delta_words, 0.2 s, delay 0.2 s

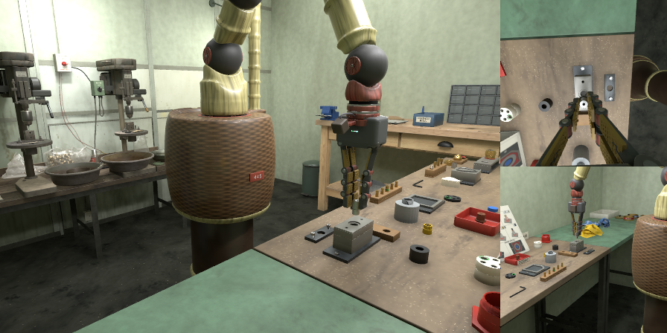R 232 239 689, 1 100 0, -70 0 72, 16. Base. Camera 1174, 0 23 97, 100 1 0

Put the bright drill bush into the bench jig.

R left 2 down 16 near 4 tipaway 0 close 8 B500500500
